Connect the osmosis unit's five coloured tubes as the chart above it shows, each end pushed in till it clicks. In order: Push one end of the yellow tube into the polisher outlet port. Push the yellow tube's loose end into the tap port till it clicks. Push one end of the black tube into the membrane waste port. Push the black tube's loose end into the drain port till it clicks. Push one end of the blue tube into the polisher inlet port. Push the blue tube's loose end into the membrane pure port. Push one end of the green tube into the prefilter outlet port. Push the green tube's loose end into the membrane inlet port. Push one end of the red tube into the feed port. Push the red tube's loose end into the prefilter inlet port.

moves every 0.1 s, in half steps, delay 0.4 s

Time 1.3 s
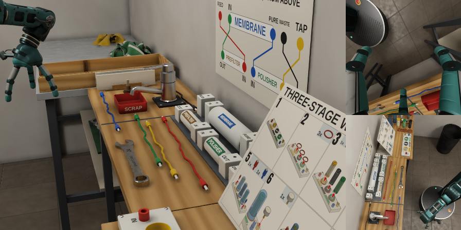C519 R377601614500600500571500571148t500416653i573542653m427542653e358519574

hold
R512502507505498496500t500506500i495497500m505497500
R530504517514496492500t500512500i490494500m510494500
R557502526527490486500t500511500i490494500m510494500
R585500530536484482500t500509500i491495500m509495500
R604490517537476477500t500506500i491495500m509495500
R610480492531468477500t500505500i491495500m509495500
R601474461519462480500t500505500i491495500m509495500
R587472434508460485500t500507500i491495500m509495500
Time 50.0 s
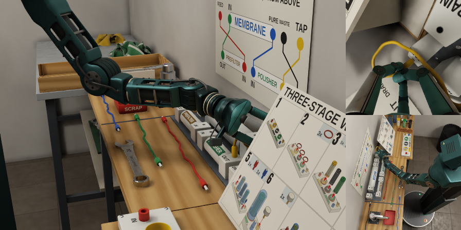C519 R554599493583546470508544589007t500491653i486492627m491505651e447573550

hold
R493540504
R495526504
R495516504
R497506503
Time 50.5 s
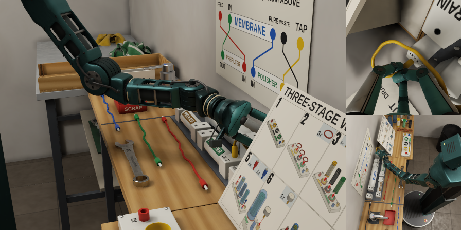C519 R554600493583547470507544590007t500491653i486492627m491505651e447573550

R497500503
R497498503
R497496503
hold
hold
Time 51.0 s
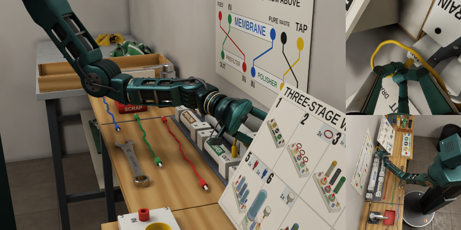C519 R554599493582550471506543590007t500491653i486492627m491505651e446573550

Rt500505497m505497497
R499498502t500482501m495503501
Rt500484499
Rt500487500
Rt500501500
Rt500507500
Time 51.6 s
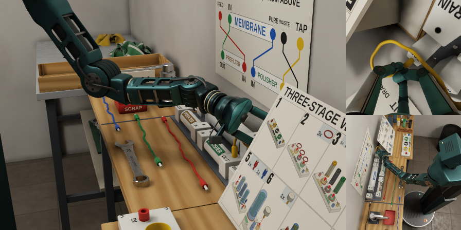C519 R553599494581550471506543590010t500488653i487492627m489506652e446573550

Rt500507500
Rt500505500
Rt500502500
hold
hold
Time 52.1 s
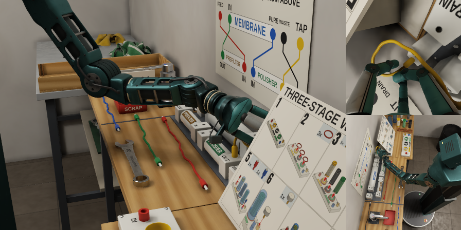C519 R553599494582550471506543590017t500482653i487492627m486508653e446574550

R486492508
R471482514
R449470527
R431460536
R418452542
R418450542
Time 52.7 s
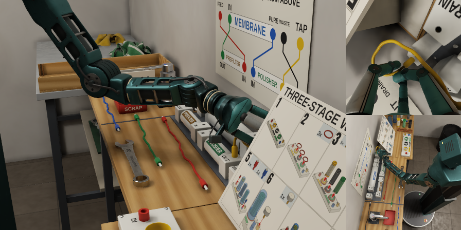C519 R552598494582550471506543590015t500484653i487492627m486508653e443575551

R449464527
R482486509
hold
hold
hold
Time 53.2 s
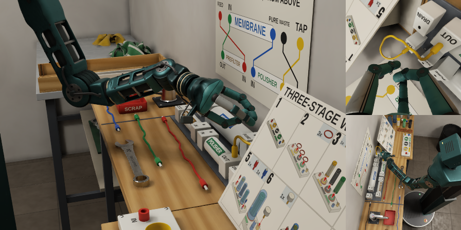C519 R534587503582550471506543590015t500484653i487493628m486508653e428584558

hold
hold
R499498498
hold
hold
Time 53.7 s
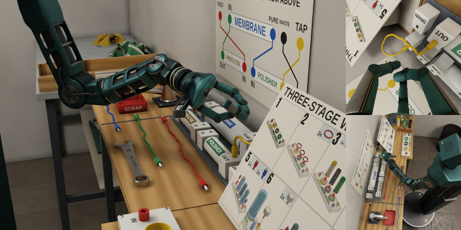C519 R534586504582550471506543590015t500484653i488493628m486508653e428584558

hold
R489498541494494510500t500498500i523513522m499501500
R483500580487486520500t500493500i531518523m494503500
R494512597478480531500i528516519
R509526593472478535500
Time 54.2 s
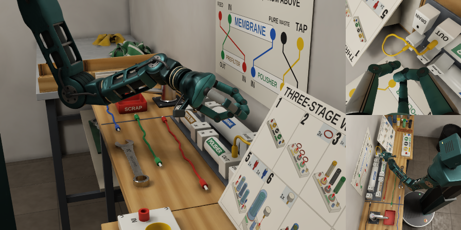C519 R533586504582549470506543590015t500484653i488493628m486508653e428584558

R515528583468480536500i506504502
R512526571467484536500
R508518566464488535500
R503512563462492534500
R498506567461494532500
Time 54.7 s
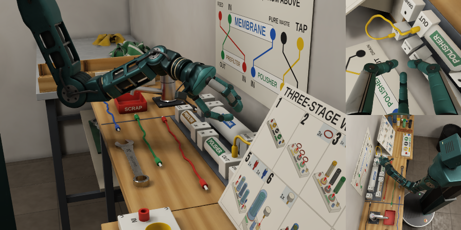C519 R533590526571564471479559578028t500477653i519511653m480511653e426585564

R493500571459496532500
R487494580459500532500
R484488592461502530500
R480482607463504525500
R477476617468506519500
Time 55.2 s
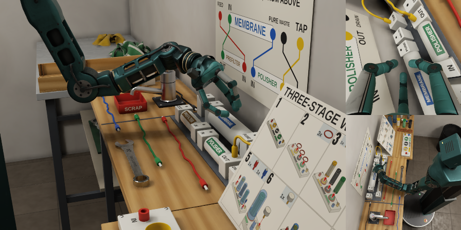C519 R532593543552570451454571553029t500477653i520511652m480511653e431583572

R475474619479506512500
R475476619488504508500
R473484618498504507500
R466494617508506506500
R459508613517508508500
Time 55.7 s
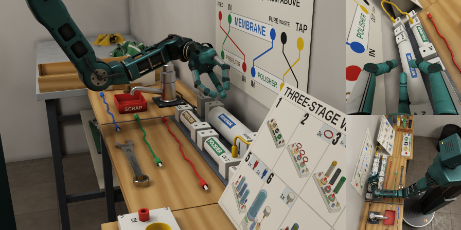C519 R527588570536560429441574532029t500477653i520511652m480511653e437578587

R452522609524512510500
R447536602532516512500
R448544596539520512500
R460548586543522511500
R474548578546524508500
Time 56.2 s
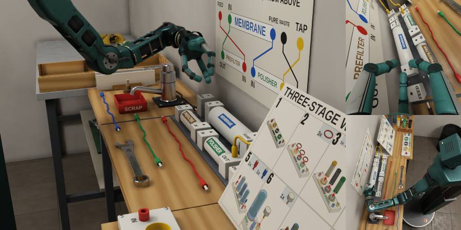C519 R517588601528568432438567542029t500477653i520511652m480511653e441570604

R492544567547526504500
R504542559546526502500
R512538544541524499500
R515534533533520499500
R514530521524516497500
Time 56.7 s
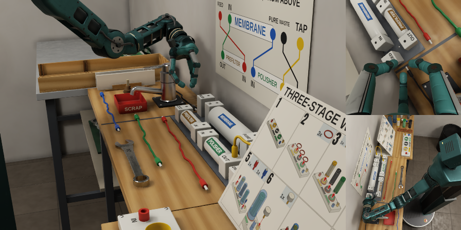C519 R507601624511590458446541574029t500477653i520511652m480511653e445560614

R510528512516510498500
R505522505508506500500
R502512501504502499500
hold
hold
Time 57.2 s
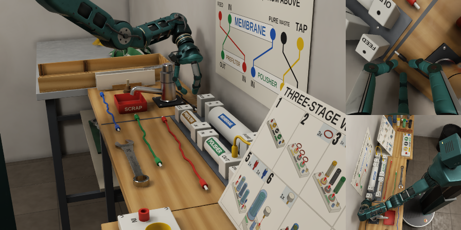C519 R510610632508598482461519590029t500477653i520511652m480511653e450555614

hold
hold
R502500499
R502502499
hold
hold
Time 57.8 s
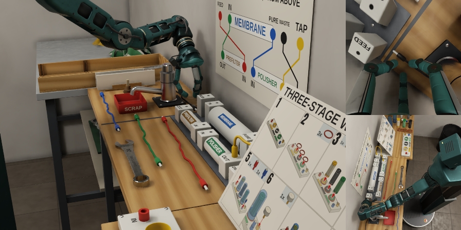C519 R511612633508598484462518591029t500477653i520511652m480511653e450555614

hold
Rt500524494i494497500m506496500
Rt500532485
Rt500531482
Rt500519486
Rt500509493
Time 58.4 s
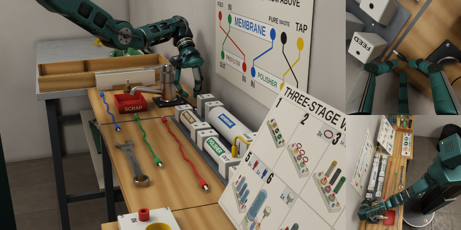C519 R511612633508598484462518591024t500483652i519511652m481511653e451555614

hold
hold
Rt500501497
Rt500501495
Rt500501495
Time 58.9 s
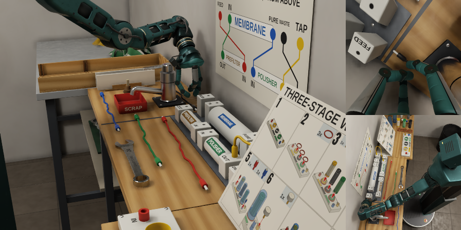C519 R511612633508598484462518591016t500516633i514508652m486508653e451555614

hold
Rt500500498
R500502500500498500500
R500518500498488501500
R499536498496480499500
R501542496498484499500t500500501
R502538493
R505528495500498500500t500500502
R503520497
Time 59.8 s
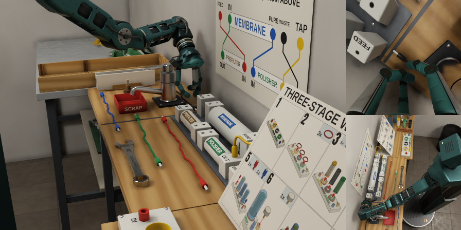C519 R511614633509598483457519588016t500517626i514508652m486508653e449557613

R502510499t500500502
R499506498
Rt500499502i500500501m498501501
Rt500499502
Ri501500502m497502501
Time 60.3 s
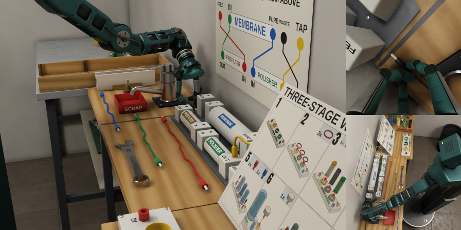C519 R512622632510598483452520585016t500518628i514508652m487508652e449557613

Rt500501497
Ri491495499m508496499
Ri480488488m520489489
Ri482490488m518489489
Ri486492491m512493492
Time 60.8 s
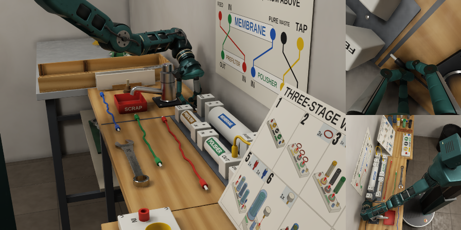C519 R511622632510598483452520585015t500517631i513507652m486508652e449557613

Ri488492492m510493494
Ri489492493m509493495
Rt500500501i490492493m509493495
Ri490492494m508493495
Rt500499502i491492494m507493495
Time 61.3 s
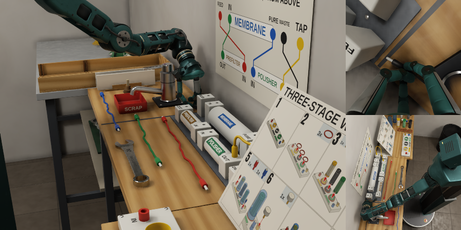C519 R512622632510598483452520585009t500518628i508505651m491505651e449557613

Rt500499502i492492495m507493496
Rt500500501i493492495m506492496
Rt500501497i494492495m506492496
Ri495492495m505492496
Ri495492496m504492496
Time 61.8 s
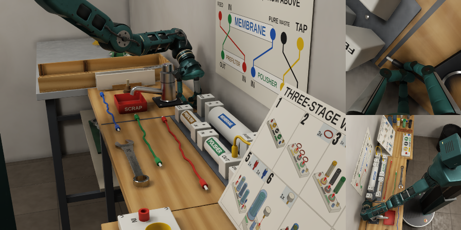C519 R512622631510598483452520585009t500517630i509505651m490506651e449557613

Rt500500499i496492497m504492497
Ri497492497m503492497
Ri497492497m503491497
Ri498492497m502491497
Ri499492497m502491497
Rt500500501i499492498m501491498
Ri500492498m501491498
Rt500500501i501492498m500491498
Rt500499502i501492499m499491499
Ri501491499m498491499
